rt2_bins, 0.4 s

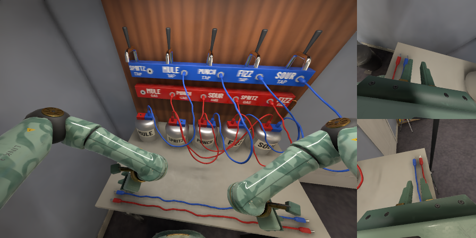R 203 -346 87, -9 -75 -65, -99 10 3, 21. L 322 219 108, 11 71 -70, 99 -12 3, 21. Base. Camera 136 -2 615, 72 -1 -69, -2 -100 0

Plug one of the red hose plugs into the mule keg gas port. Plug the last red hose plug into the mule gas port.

0 104 74 107 118 127 119 207 88 132 94 148 128 124 207 128 128 128
